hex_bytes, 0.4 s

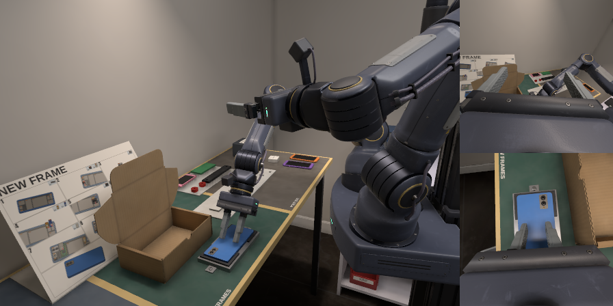R -22 508 763, -29 81 -52, -87 0 49, 33. L 52 101 609, -49 7 87, 87 -10 49, 110. Camera 549, -1 32 95, 100 4 0

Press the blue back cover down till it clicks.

8CD8255D98057FC804554800800801800800800000
